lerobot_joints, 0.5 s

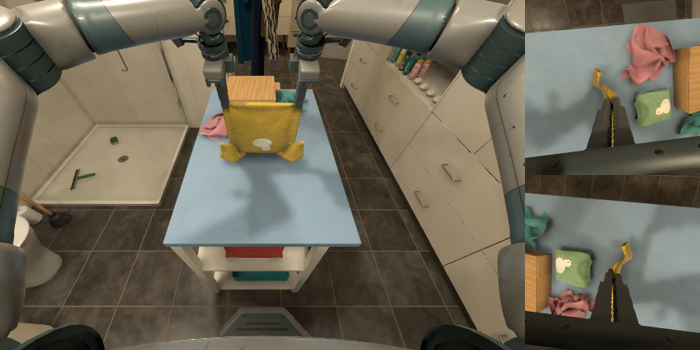R joints 104 24 -97 83 91 -83 -31, 737 -118 280, 24 -1 -97, -97 0 -24, 4. L joints 104 25 -97 83 90 -83 -31, 736 121 280, 24 0 -97, 97 0 24, 4. Torso joints 766. Base. Head 0 50. Camera 134 0 636, 64 0 -77, 0 -100 0
{"right_j1.pos": 104.2, "right_j2.pos": 24.1, "right_j3.pos": -97.3, "right_j4.pos": 83.1, "right_j5.pos": 90.5, "right_j6.pos": -82.9, "right_j7.pos": -31.0, "right_grip.pos": 3, "left_j1.pos": 103.8, "left_j2.pos": 24.7, "left_j3.pos": -96.7, "left_j4.pos": 83.3, "left_j5.pos": 90.4, "left_j6.pos": -83.2, "left_j7.pos": -31.3, "left_grip.pos": 3, "t1.pos": 765.7, "forward.pos": 0.0, "left.pos": 0.0, "turn_left.pos": 0.0, "pan.pos": 0.0, "tilt.pos": 49.9}

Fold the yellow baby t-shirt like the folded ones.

{"right_j1.pos": 102.2, "right_j2.pos": 28.9, "right_j3.pos": -99.5, "right_j4.pos": 99.2, "right_j5.pos": 82.9, "right_j6.pos": -78.9, "right_j7.pos": -18.4, "right_grip.pos": 5, "left_j1.pos": 101.7, "left_j2.pos": 29.6, "left_j3.pos": -98.9, "left_j4.pos": 99.7, "left_j5.pos": 82.6, "left_j6.pos": -79.2, "left_j7.pos": -19.0, "left_grip.pos": 5, "t1.pos": 765.5, "forward.pos": 0.0, "left.pos": -0.1, "turn_left.pos": 0.0, "pan.pos": -0.1, "tilt.pos": 49.9}
